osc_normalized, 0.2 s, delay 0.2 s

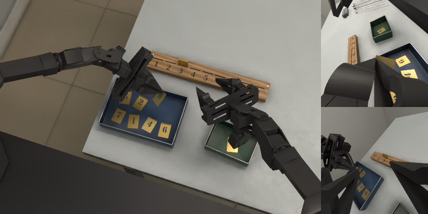R 419 -103 184, 48 73 -49, 73 -64 -23, 58. L 396 24 131, 5 -77 -63, -77 37 -52, 0. Camera -56 -220 1297, 32 18 -93, 33 -94 -7

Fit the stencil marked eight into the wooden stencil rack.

[-0.042, 0.052, -0.011, 0.077, 0.006, 0.193, -0.76, -0.013, -0.024, 0.063, -0.119, -0.053, -0.167, 1.00]
